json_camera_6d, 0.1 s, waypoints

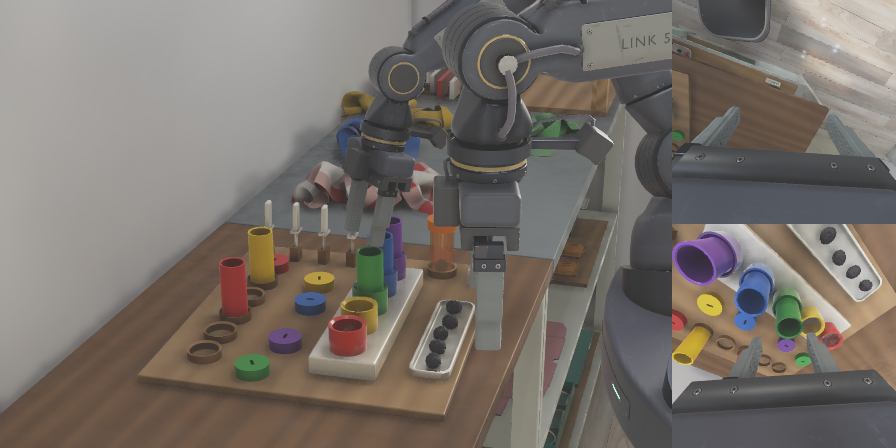R 40 8 1571, -19 95 25, 48 31 -82, 56. L 129 69 977, 3 93 38, -7 38 -92, 110. Base. Camera 758, -2 -93 -37
{"right": {"position": [0.040, 0.008, 1.571], "rotation": [0.857, 0.038, 0.513, 0.478, 0.312, -0.821], "gripper": 0.056}, "left": {"position": [0.129, 0.069, 0.977], "rotation": [0.997, 0.004, -0.077, -0.072, 0.376, -0.924], "gripper": 0.110}, "base": [0.000, 0.000, 0.000]}

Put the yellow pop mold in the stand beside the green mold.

{"right": {"position": [0.004, -0.008, 1.593], "rotation": [0.852, 0.042, 0.523, 0.485, 0.317, -0.815], "gripper": 0.056}, "left": {"position": [0.129, 0.069, 0.977], "rotation": [0.997, 0.004, -0.076, -0.072, 0.376, -0.924], "gripper": 0.110}, "base": [0.000, 0.000, 0.002]}
